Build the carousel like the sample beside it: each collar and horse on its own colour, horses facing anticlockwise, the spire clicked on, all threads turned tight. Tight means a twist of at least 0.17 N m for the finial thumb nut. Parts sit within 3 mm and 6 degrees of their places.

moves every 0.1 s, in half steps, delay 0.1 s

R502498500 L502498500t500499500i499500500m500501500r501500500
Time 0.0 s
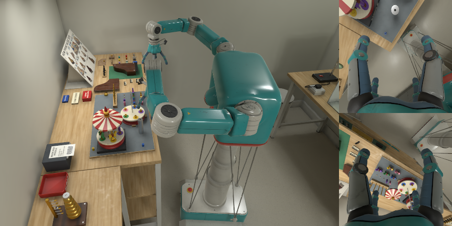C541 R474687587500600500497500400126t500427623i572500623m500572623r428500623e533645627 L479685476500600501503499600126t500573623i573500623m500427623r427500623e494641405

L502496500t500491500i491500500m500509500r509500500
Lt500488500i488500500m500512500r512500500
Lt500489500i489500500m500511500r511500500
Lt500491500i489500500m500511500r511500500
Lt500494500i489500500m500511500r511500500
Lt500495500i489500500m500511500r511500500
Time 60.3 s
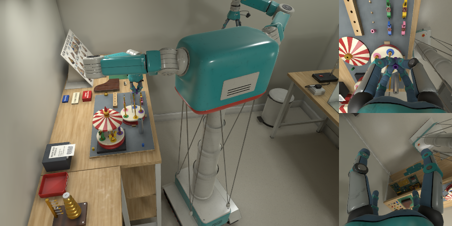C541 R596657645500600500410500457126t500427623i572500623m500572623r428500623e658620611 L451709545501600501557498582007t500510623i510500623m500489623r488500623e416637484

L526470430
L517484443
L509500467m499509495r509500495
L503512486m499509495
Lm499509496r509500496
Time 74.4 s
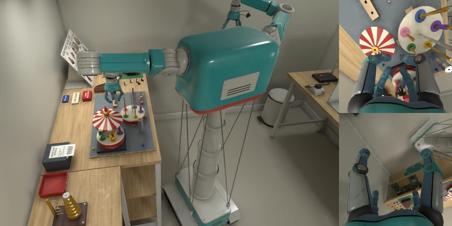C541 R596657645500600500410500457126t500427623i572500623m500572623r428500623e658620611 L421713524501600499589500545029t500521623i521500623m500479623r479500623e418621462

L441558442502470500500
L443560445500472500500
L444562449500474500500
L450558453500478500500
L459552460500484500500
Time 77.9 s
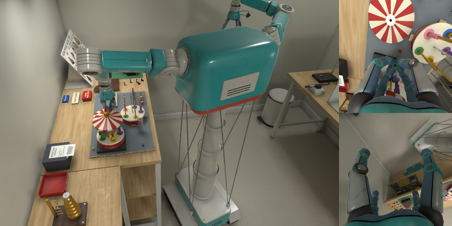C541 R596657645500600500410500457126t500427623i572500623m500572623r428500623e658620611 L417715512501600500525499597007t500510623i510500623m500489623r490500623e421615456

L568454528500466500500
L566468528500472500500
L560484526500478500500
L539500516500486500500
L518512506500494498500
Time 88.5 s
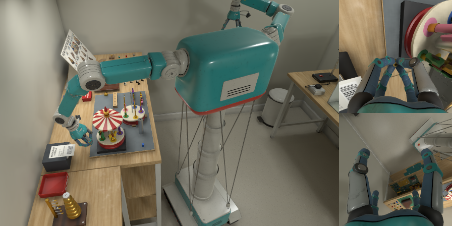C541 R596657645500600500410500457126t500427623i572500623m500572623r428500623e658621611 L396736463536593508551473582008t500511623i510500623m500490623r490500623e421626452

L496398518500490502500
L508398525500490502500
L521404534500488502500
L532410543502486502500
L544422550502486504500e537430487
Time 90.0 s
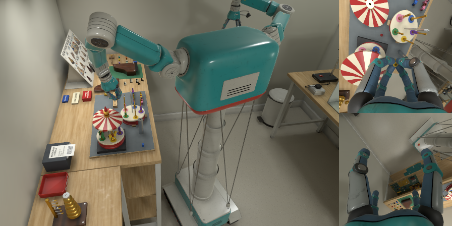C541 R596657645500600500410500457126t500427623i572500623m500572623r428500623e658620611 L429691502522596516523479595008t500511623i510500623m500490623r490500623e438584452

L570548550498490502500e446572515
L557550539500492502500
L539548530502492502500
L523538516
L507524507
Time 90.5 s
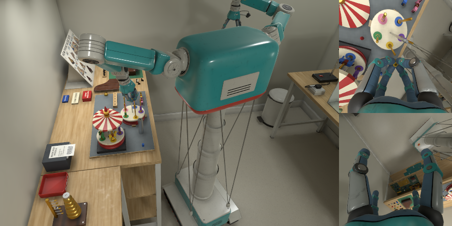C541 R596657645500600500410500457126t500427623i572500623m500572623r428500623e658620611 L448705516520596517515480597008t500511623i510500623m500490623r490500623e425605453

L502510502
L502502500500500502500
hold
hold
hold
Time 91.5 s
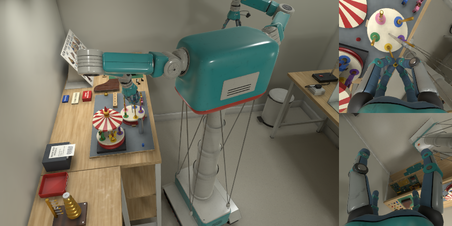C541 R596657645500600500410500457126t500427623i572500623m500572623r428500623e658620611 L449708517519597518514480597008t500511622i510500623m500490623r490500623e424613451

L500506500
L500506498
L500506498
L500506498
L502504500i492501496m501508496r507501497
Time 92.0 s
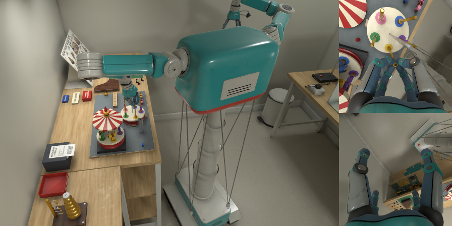C541 R596657645500600500410500457126t500427623i572500623m500572623r428500623e658620611 L449711517519597518514480597008t500511622i510500623m500490623r490500623e423617450

hold
hold
L500498498
hold
L500506498
L500518498
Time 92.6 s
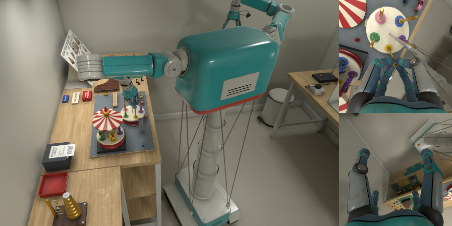C541 R596657645500600500410500457126t500427623i572500623m500572623r428500623e658620611 L449711517519597518514480597008t500511622i510500623m500490623r489500623e423618450

L500532500
L500544500
L500552500
L500552500
L500548498
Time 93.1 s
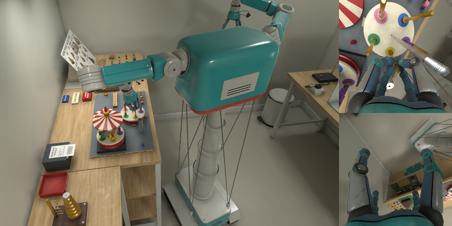C541 R596657645500600500410500457126t500427623i572500623m500572623r428500623e658620611 L449721517519597518514479597008t500511622i510500623m500490623r489500623e423631448

L500538498
L502524498
L500510498
hold
hold
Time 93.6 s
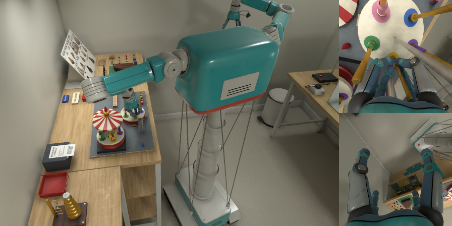C541 R596657645500600500410500457126t500427623i572500623m500572623r428500623e658620611 L449731517519597518514479597008t500511622i510500623m500490623r489500623e424641447

L500498500
Lt500498499i496500498m501504498r504500498
L500496500t500501500i499500500m500501500r501500500
Lt500502500i502500500m500498500r498500500
L502498498t500503500i503500500m500497500r497500500
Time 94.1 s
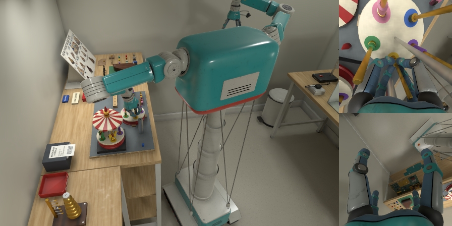C541 R596657645500600500410500457126t500427623i572500623m500572623r428500623e658620611 L449730517519597518514480597009t500512622i511500623m500490623r489500623e424641447

Lt500503500i504500500m500496500r496500500
Lt500508500i509500500m500491500r491500500
L500488500m500491500
L500472500i507500500r493500500
L500446500t500503501
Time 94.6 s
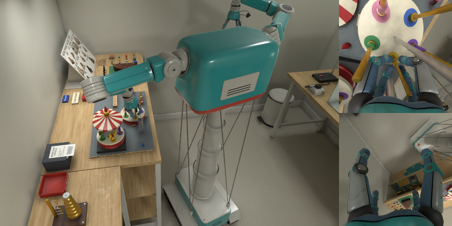C541 R596657645500600500410500457126t500427623i572500623m500572623r428500623e658620611 L449730517519597518514479597023t500519622i518500623m500482623r482500623e424640447

L500418500
L500396498
L500388498
L502388498500500502500
L500388498498500504500e558320551
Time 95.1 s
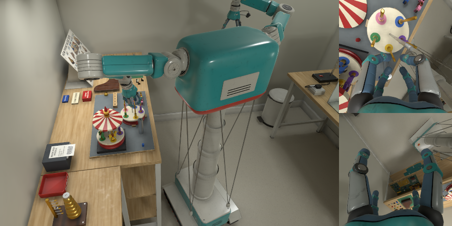C541 R596657645500600500410500457126t500427623i572500623m500572623r428500623e658620611 L449708517518597518514480597030t500522623i522500623m500479623r478500623e424612451

L498396498495500506500e569360532
L498412498493500507500e567400518
L500426496491500507500e582396544
L500424500489500509500e598396553
L505408507485500513500e580436501
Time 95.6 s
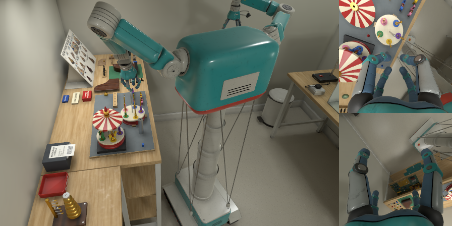C541 R596657645500600500410500457126t500427623i572500623m500572623r428500623e658620611 L449683516513598513516485598030t500522623i522500623m500479623r478500623e443574462

L508400503485500513500e547482448
L502412496489500511500e522504438
L501436494493500507500e504512456
L502468500496500504500e492512477
Le489510493
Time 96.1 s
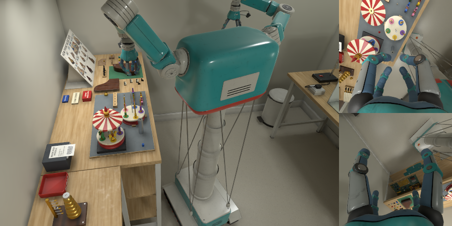C541 R596657645500600500410500457126t500427623i572500623m500572623r428500623e658620611 L449660516502600502517498598030t500522623i522500623m500479623r478500623e455567454

hold
hold
L500498496
hold
Rt500507500i494500500m500494500r506500500
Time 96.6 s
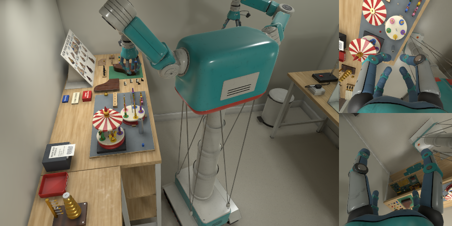C541 R596657645500600500410500457126t500427623i572500623m500572623r428500623e658620611 L449659516501600501517499598030t500522623i522500623m500479623r478500623e454569454

R500496500t500512500i488500500m500488500r512500500
Rt500511500
Rt500509499i490500499m500490499r510500499
Rt500506500i490500500m500489500r511500500
Rt500506500i489500500m500489500r511500500
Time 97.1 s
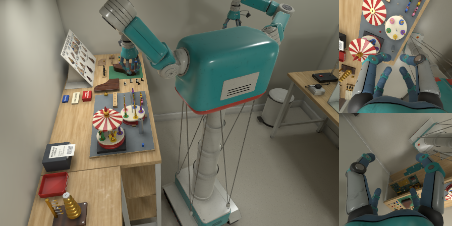C541 R596657645500600500410500457107t500440623i560500623m500560623r440500623e658620611 L449659516501600501517499598030t500522623i522500623m500479623r478500623e454569453

Rt500505500i488500500m500488500r512500500
Rt500506500i489500500m500489500r511500500
Rt500507500i489500500m500489500r511500500
R500494498t500508500i488500500m500488500r512500500
R500494496t500509500i488500500m500488500r512500500
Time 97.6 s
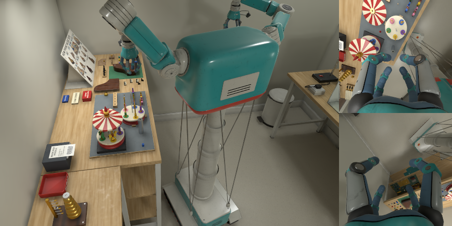C541 R596657645500600500410500457082t500449623i545500623m500544623r456500623e658620611 L449659516501600501517499598030t500522623i522500623m500479623r478500623e454569454

Rt500509500i488500500m500488500r512500500
R502498498t500510500i488500500m500488500r512500500
Rt500512500i487500500m500487500r513500500
Rt500512500i494500500m500494500r506500500
Rt500513500i494500500m500494500r506500500 B500499502
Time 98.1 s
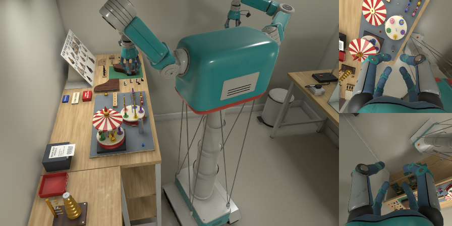C541 R596657645500600500410500457052t500463623i528500624m500528624r472500624e658620611 L449659517501600501517499598030t500522623i522500623m500479623r478500623e454569454

Rt500508500i497500499m500497499r503500499 B498499509
Rt500511496i480500492m500480492r520500492 L500498498 B495499522
R498496496t500504500i498500500m500499500r501500500 L501498494 B492500535
Rt500510496i486500494m500486494r514500494 B490501545
Rt500499502i508500503m500508503r492500503 B488502555
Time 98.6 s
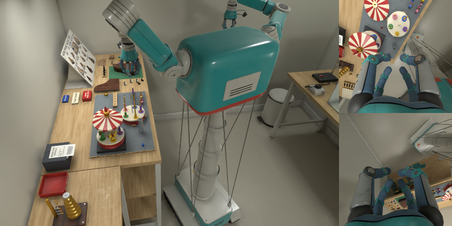C541 R589657645500600500413500451022t500479621i514500620m500514620r486500620e653620615 L450659508501600501511499599030t500522623i522500623m500479623r478500623e459569446

R498498502t500499501 L500498500 B486503566
L500498498500498500500 B486504573
R500498498 B485505578
R500498500 B485507580
B485508582
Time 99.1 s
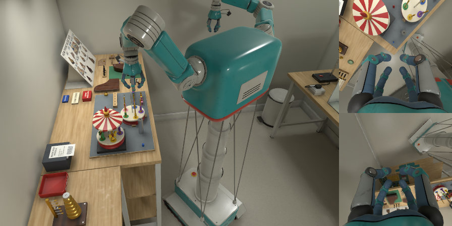C541 R563656642500600500425500434029t500479623i521500623m500521623r479500623e632620628 L458659478501600502489499599030t500522623i522500623m500479623r478500623e480568419

L498498500 B487509582
B488510579
B491511569
B493513556
L498498502 B496514540
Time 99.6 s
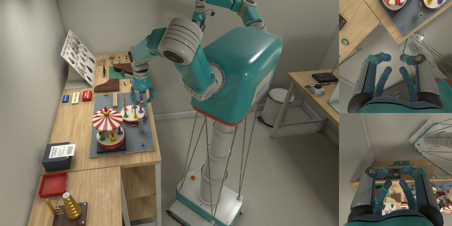C541 R538656635500600500441500419030t500479623i522500623m500521623r479500623e608620635 L471659451500600502468499595030t500522623i522500623m500479623r478500623e505568399

R502498502
L500498502 B500515514
R504498502 L500498504 B500516513
L502498500500502500500 B499516521
R505496494 B498517529
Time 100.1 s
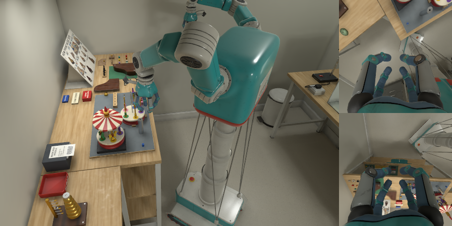C541 R526657632500600500449500414030t500479623i522500623m500521623r479500623e597620638 L475659444500600501459499591030t500522623i522500623m500479623r478500623e514568394

B498518539
R498498498 L502498498 B498518548
B498519555
L500498498 B498520562
R500498500 B497521566
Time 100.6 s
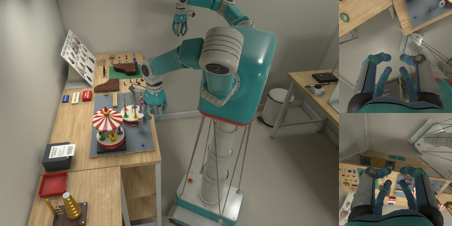C541 R508656624500600500462500408030t500479623i522500623m500521623r479500623e577620640 L484660431500600502447499585030t500522623i522500623m500479623r478500623e530569387

L500498498500498500500 B497523568
R500498500 L500498500 B497525574
B497527577
B496528576
B496531577
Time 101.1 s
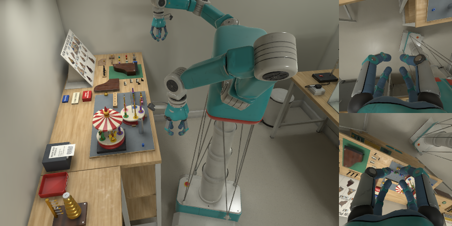C541 R476656603500600500488500401030t500479623i522500623m500521623r479500623e538620638 L506660411500600502426499567030t500522623i522500623m500479623r478500623e561569381

R502498500 B496533577
B495536576
B495537573
B495539575
L502496500 B495542569
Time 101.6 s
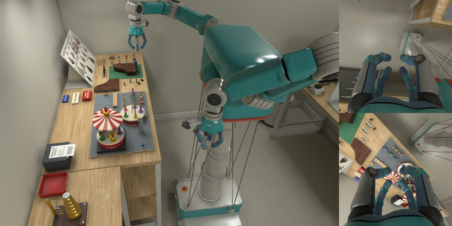C541 R451657575500600500514500401030t500479623i522500623m500521623r479500623e497620623 L530660397499600502411499545030t500522623i522500623m500479623r478500623e596569385

B495544561
L500498500 B495546567
B496547571
B498549566
B501551563
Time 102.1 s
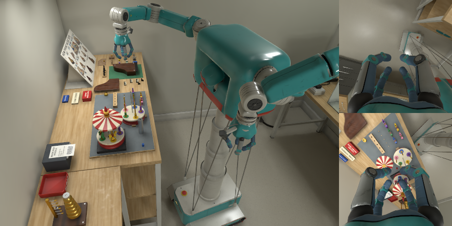C541 R435656545500600500539500408030t500479623i522500623m500521623r479500623e471620605 L557659392499600501402499521030t500522623i522500623m500479623r478500623e620569394

B503551556
B506553531
R498498502 B506553507
R499498506 L498496502 B506554497
L500496504
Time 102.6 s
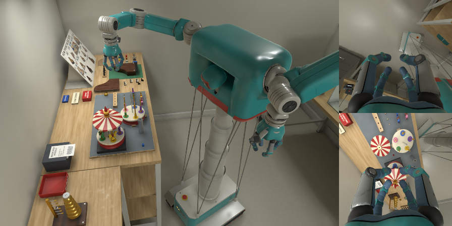C541 R428657518500600500556500417030t500479623i522500623m500521623r479500623e453620585 L576660391499600501400499502030t500522623i522500623m500479623r478500623e638569405

L504498502500502500500
hold
hold
hold
hold
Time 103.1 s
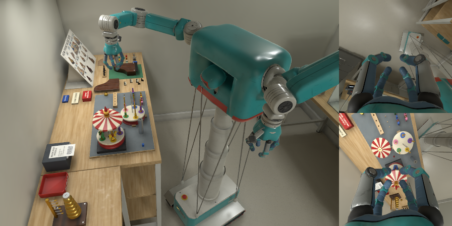C541 R429656521500600500554500416030t500479623i522500623m500521623r479500623e454620587 L574660391499600501400499505030t500522623i522500623m500479623r478500623e636569403

hold
B500500500
R502504502e500508500 L502504502e507514493
R506516499e498524498 L504516502e514538483
R503530512500502500500e503536508 L498532500500502500500e512558475
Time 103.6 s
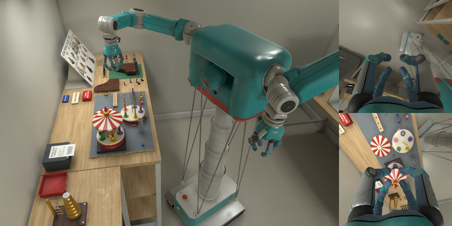C541 R429657519500600500556500417030t500479623i522500623m500522623r478500623e453621585 L576660392499600501400499503030t500522623i522500623m500479623r478500623e639570404

R499546508500502500500e503546508 L492544497e509568471
R500554504e500552504 L498552500e507566472
R504544498e498548496 L508546505e507556485
R504536496e497544494 L510538503e509550493
R500534496500498500500e497540494 L504536500500498500500e509548495
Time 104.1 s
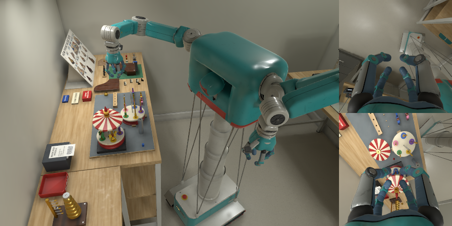C541 R429669521500600500554500416030t500479623i522500623m500522623r478500623e454633588 L574672391499600501400499506030t500522623i522500623m500479623r478500623e639586397

R498538498e498542496 L502536500e506548497
R500538498e498542498 L502538502e507550495
R502536500e498542500 L502536502e507550493
R502536502e500542500 L502536502e505550492
R502536502e500542500 L502536500e507550495
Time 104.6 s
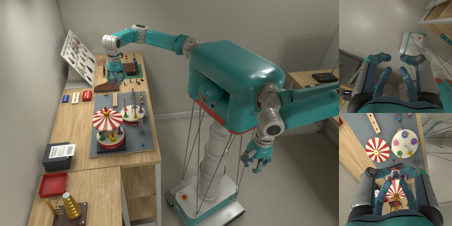C541 R429680521500600500554500416030t500479623i522500623m500522623r478500623e454644587 L574683391499600502400499505030t500522623i522500623m500479623r478500623e641600395

R500528500e498538498 L500528500e508550499
R500514500e498526498 L500516500e508538499
Le504516496
hold
hold
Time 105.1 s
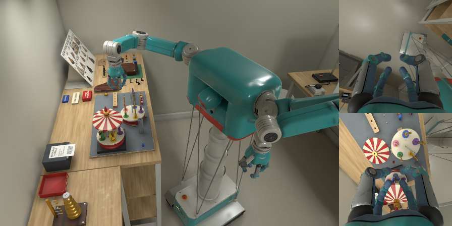C541 R429686521500600500554500416030t500479623i522500623m500522623r478500623e453652586 L574689391499600501400499505030t500522623i522500623m500479623r478500623e643610394

hold
hold
R511502491
R524510478e497490490
R538528459
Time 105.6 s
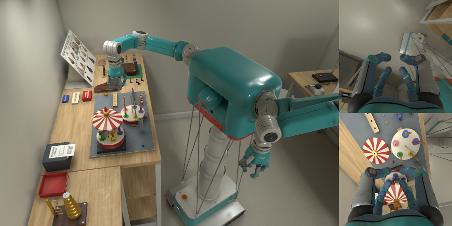C541 R429686521500600500554500416030t500479623i522500623m500522623r478500623e453652586 L574690391499600501400499505030t500522623i522500623m500479623r478500623e643610394

R547544444
R552556436
R554560435
R552562432
R550562434
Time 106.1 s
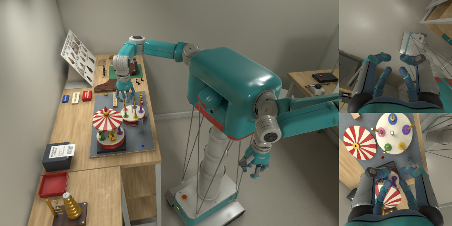C541 R441699505500600500554500416030t500479623i522500623m500522623r478500623e450657577 L574690391499600501400499505030t500522623i522500623m500479623r478500623e643610394

R548566434
R546568436
R544568436
R542568436500500502500
R540570435
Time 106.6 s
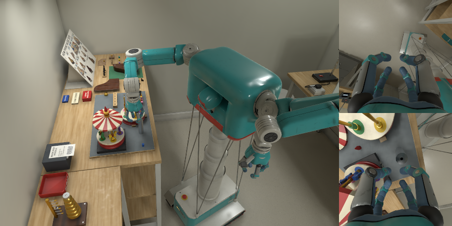C541 R454718487500600500554500416030t500479623i522500623m500522623r478500623e448669559 L574690391499600501400499505030t500522623i522500623m500479623r478500623e643610394

R536572439e518556437
R531568451
R523558464
R512542479
R505524490
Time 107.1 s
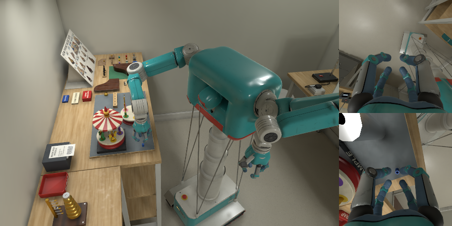C541 R463737472500600500554500416030t500479623i522500623m500522623r478500623e452681544 L574690391499600501400499505030t500522623i522500623m500479623r478500623e642610394

R502512500
hold
hold
hold
R500506498t500505500i496500500m500495500r505500500
R498516498498498498500
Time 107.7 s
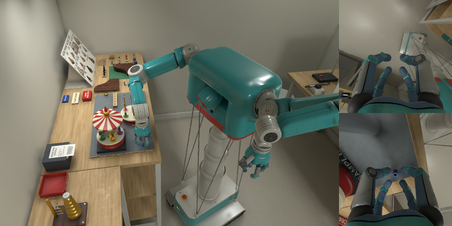C541 R463741471500600500554500416030t500479623i522500623m500522623r478500623e453683543 L574690391499600501400499505030t500522623i522500623m500479623r478500623e642610394

R500518500i495500500
R500512500500500498500t500505500i495500500m500495500r505500500
Rt500504500i495500500m500495500r505500500
R500500500t500505500i495500500m500495500r505500500
Rt500505500i495500500m500495500r505500500
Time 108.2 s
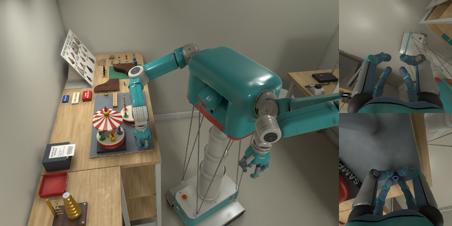C541 R463744471501600499554499416016t500486623i516500623m500515623r485500623e454685543 L574690391499600501400499505030t500522623i522500623m500479623r478500623e642610394

Rt500505500i495500500m500495500r505500500
Rt500505500i495500500m500495500r505500500
Rt500499500i499500500m500499500r506500500
Rt500503498i495500497m500495497r504500497
Rt500506496i490500494m500490494r509500494
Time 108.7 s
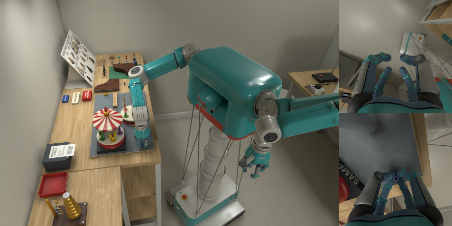C541 R463744471501600499554499416009t500490624i512500624m500512624r490500624e454685543 L574690391499600501400499505030t500522623i522500623m500479623r478500623e642610394

R502496502t500507496
R502480502i491500496
R502460504t500506497i492500496r508500496
R501434516500498500500
R497414534
